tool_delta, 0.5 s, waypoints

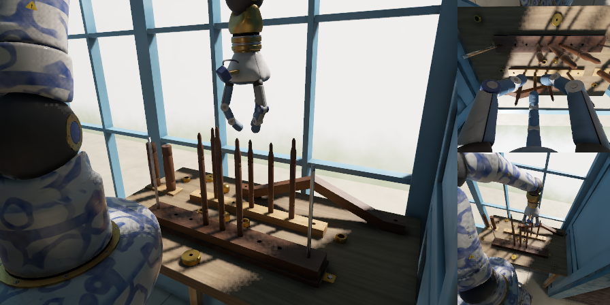R 38 172 650, 2 100 0, -47 1 88, 28, tips 0 -22 147, 19 11 146, -19 11 146. Base. Camera 473, -1 34 94, 100 4 0

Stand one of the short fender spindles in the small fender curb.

R386511537500500500501i500500500m500499500 B500499500
